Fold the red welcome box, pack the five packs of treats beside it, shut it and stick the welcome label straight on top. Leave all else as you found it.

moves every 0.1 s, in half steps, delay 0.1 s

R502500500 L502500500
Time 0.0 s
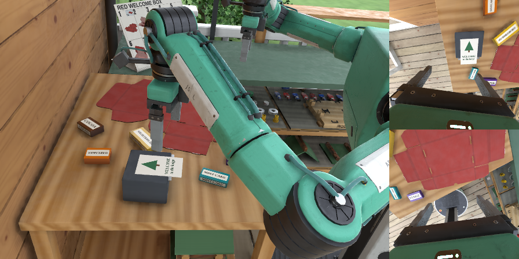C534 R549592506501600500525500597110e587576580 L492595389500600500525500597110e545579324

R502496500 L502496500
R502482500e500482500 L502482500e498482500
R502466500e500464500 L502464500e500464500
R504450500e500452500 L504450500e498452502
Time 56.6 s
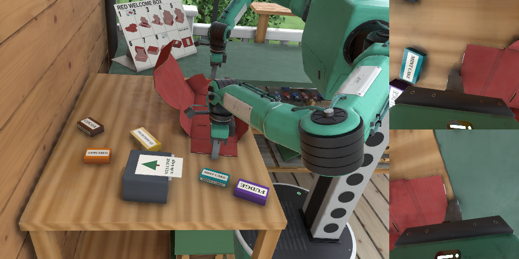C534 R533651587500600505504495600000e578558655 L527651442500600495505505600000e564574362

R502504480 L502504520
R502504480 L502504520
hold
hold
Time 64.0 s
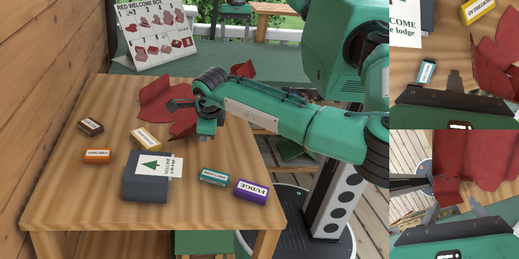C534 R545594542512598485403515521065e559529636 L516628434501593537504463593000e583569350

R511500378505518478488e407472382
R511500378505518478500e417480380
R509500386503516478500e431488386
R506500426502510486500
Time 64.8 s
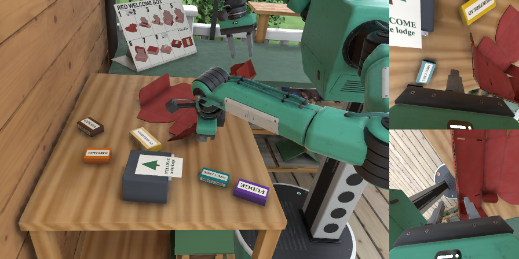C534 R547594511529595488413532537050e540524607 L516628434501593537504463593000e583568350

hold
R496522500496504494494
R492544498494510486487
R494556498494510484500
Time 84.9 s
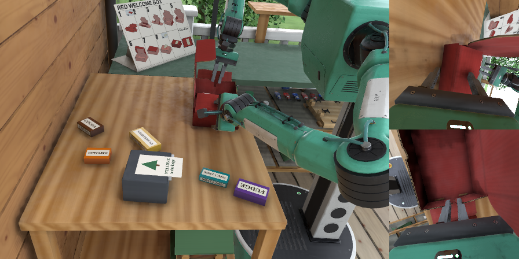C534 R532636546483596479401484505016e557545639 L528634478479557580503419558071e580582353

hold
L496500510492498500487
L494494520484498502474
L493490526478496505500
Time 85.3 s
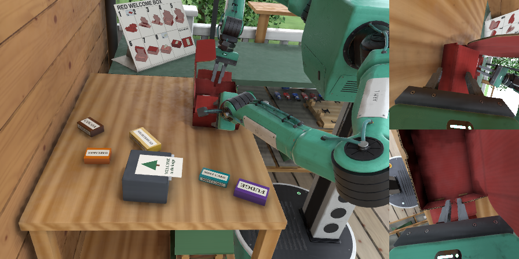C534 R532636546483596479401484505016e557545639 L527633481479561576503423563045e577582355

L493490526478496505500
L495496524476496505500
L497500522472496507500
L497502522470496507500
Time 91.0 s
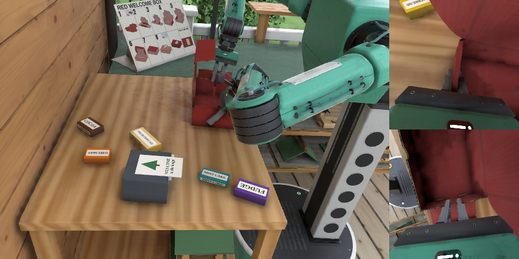C534 R532636546483596479401484505016e557545639 L524646485443582502504500600009e538584394

hold
L498538502500502506505
hold
L496536502500502508497
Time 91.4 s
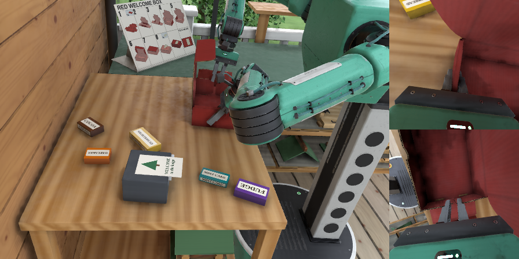C534 R532636546483596479401484505016e557545639 L524647485444583503504500600014e538585394

L496534500
hold
hold
R507486522496512492500e533514531 L496528500
R511458544492528484503e567514558 L496522500
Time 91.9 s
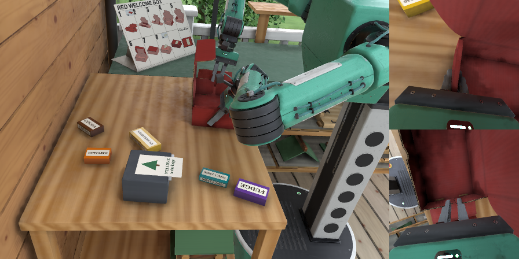C534 R532636546483596479401484506016e559546641 L524647485445583504505499600012e538584394

R516456564485542476500e590514566 L496516500
R516472570481552472500e598516564 L496510500
R516488572477558471500
R516492570477560471497
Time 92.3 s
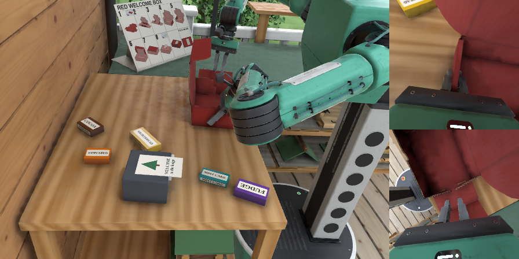C534 R535628559492596472407504538019e579550655 L524646485444583504505499600012e538584394

R512496562477560471500
R505500554475560471496 L498514500500498506497
R501506548475560473500 L498516500498498506509
R497508546475562475496
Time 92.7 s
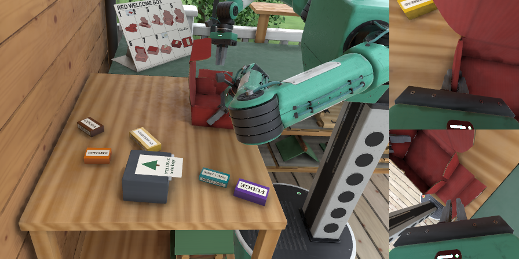C534 R537627571497591458435530570012e598557663 L524646485443582504505499600010e538584394

R495510538475558479500
R497508522486536486500
hold
R500502500500500500500
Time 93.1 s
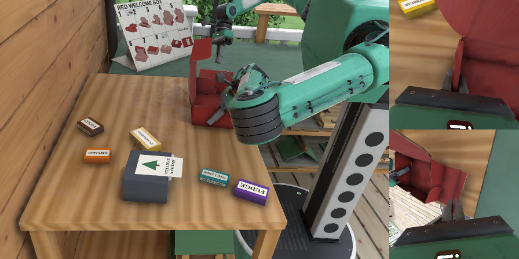C534 R536628577493585448465547581006e607560665 L524646486443582504506499600011e538584394

hold
hold
hold
L502502500500500500500
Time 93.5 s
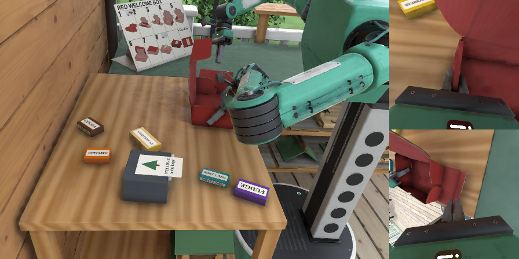C534 R536628577493585448465547581006e607560665 L524646486443582504506499600011e538584394

hold
hold
L500504498
hold
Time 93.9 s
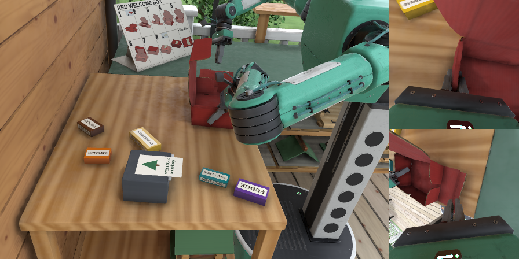C534 R536628578493585448465547581006e607560665 L524646486444583504506499600011e538584394

R500508506494514494494 L500508498
R495522524478548481500 L502516496498498506500
R491546530467566475500 L502520496498498508500
R492578514470548481500 L502520496
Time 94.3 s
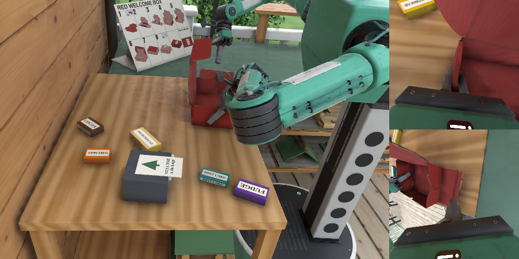C534 R535631581488581442487557581000e613562666 L524646486442581503505500600011e538584394

R496584492478524491500
R498554490
R502518496
R502500500500500502500
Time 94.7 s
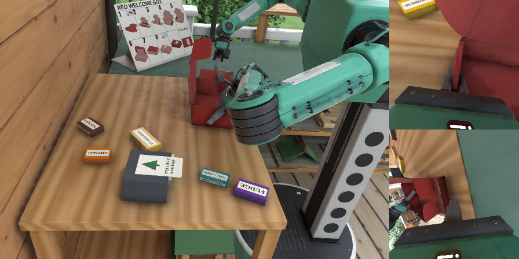C534 R534644581483574434504567574000e610563665 L524646486443582503505500600011e538585394

R502500498 L502518496
hold
R502504486
R503508460496502500500
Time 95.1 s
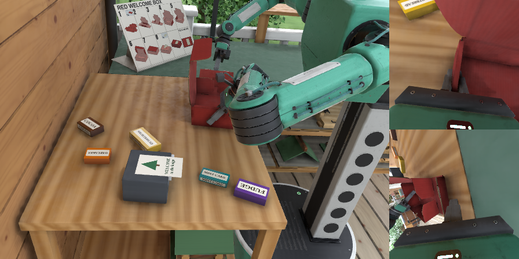C534 R534644580483573434504567574000e610563665 L524646486443582503505500600011e538585394

R503502442492502500500
R503478446490502500500
R501460460490500502530
R499460464490502504500
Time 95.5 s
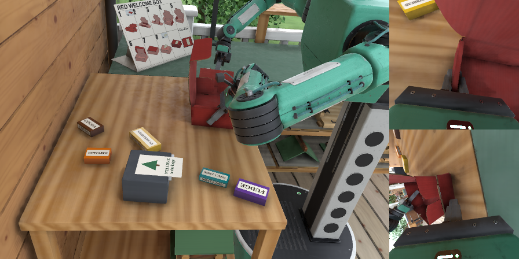C534 R534642571482570431505571570000e606563665 L524646486443582503505500600011e538585394

R497470462490504504540
R493480456490506506522
R491486450490506506515
R491492448490506506500
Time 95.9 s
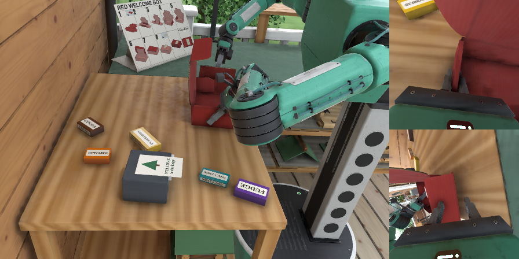C534 R533636563477564427504576565062e602563664 L524646486443582503505500600011e539585394

R493496448490506506506
R495500454490506506500
R495500464490504504500
R498500480
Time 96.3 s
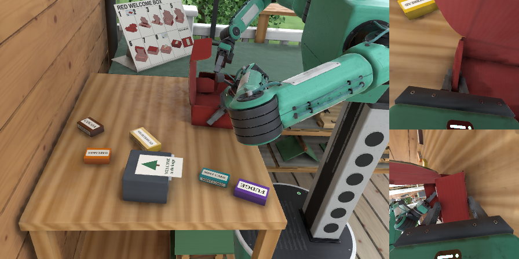C534 R531635553471558424504580560071e596564662 L524646486443582503505500600011e539585394

R500500490
hold
hold
R506498496500500500488
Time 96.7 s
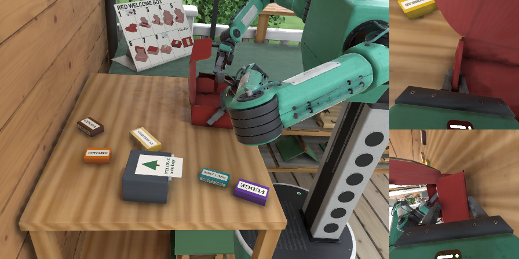C534 R531635552471557423504581559071e595564662 L524646485443582503505500600011e539585394

R510496494500502500478
R508492492504502500500
R502492490508504502500
R500494492
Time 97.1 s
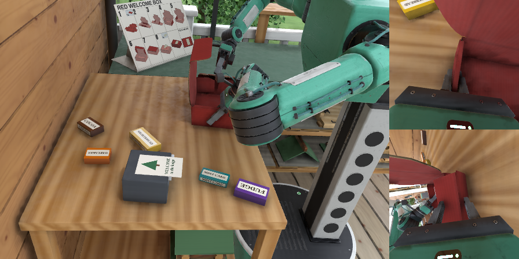C534 R532633551470558424504580560049e594562662 L524646486443582504505499600011e539585393

R500498494 L502518496498498508500
hold
L502518496
R502500498500500500497
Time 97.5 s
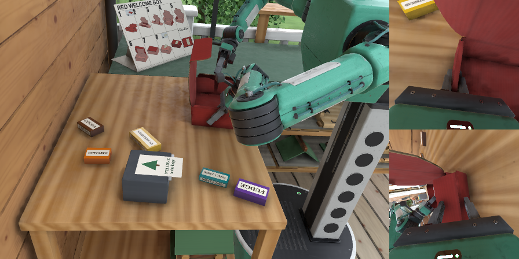C534 R532633550469559426504579561049e593562662 L524646486443582503505499600011e539585394

R502500494504500500500
R500498486510500500497
R500498482514502500500
R498496480514502500500
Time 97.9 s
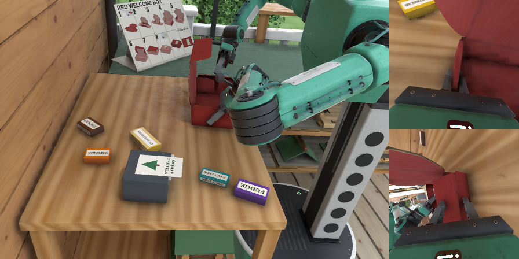C534 R531632549469563429505576565046e590561661 L524646485443582503505500600011e539585394

R498498480518502502500
R497500478524504501500
R497502478526504501500
R495502478528504501500
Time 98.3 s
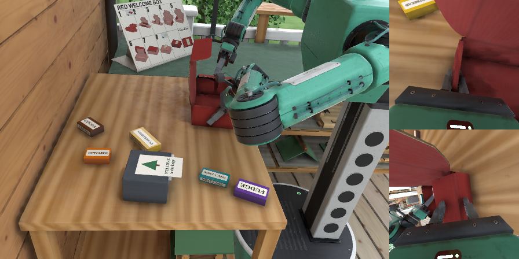C534 R531632545467572440506566575046e582561657 L524646485443582503505500600011e538585394

R496504480528504501500
R496506480528502501503
R496506480528502503500
R495506478528502503500
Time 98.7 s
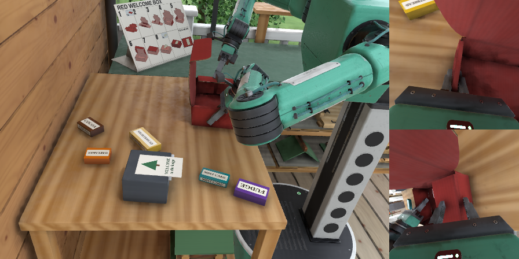C534 R530632542465583456507549587049e568559650 L524646485443582503505500600011e538585394

R498510482528502501500
R498514486528500501500e433482446
R500518488526500501500
R498522490526500501496
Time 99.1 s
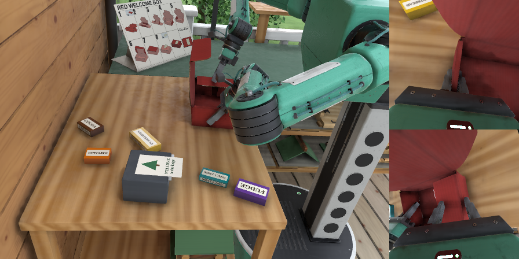C534 R529633541462590477507528596050e555555639 L524646485443582502504500600012e538585394

R498524492522500501500
R496526492518500502496
R498530494514500500500
R496538496516500500490
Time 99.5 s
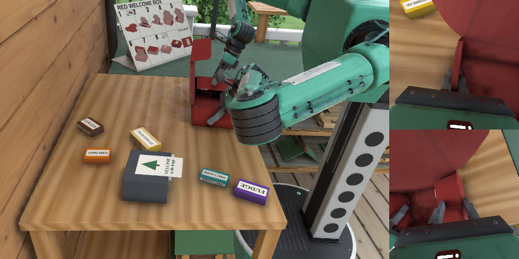C534 R528634541460591491507513599047e548554632 L524646485443582502504500600012e539585394

R496550500518500500500
R494562506522500497500e461516453
R494566508520500496500
R496504498500500500514 L496504498500500500500
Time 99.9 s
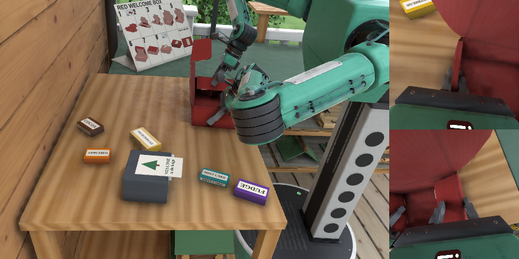C534 R528634541457590496507508599046e546553629 L524646485443582502504500600012e539584394

R496504498498500498500
R496508498504500498488
R504506500
hold
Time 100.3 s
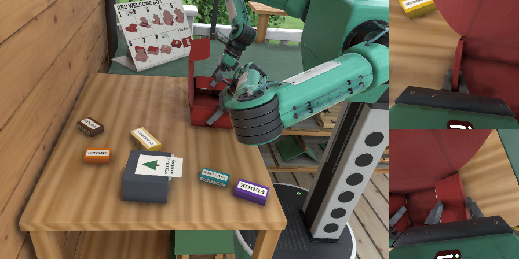C534 R528635540457590495508509599052e546554630 L523646485444583502504500600011e539584393

hold
R498500500488496496500 L506514504500502506500
R494498502474494495508 L508520504500502510500
R490494504466494493500
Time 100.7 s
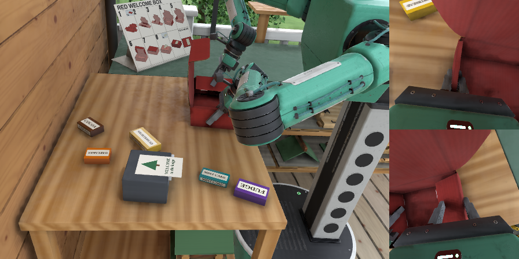C534 R527634541459591490506513599048e551555635 L523646485442582503504500600012e539584393

R490494504466494493500 L508520504500502506496
R496494504466494495500 L506520502500502506509
R502494506464496497500
R504494508462496495500e573512552
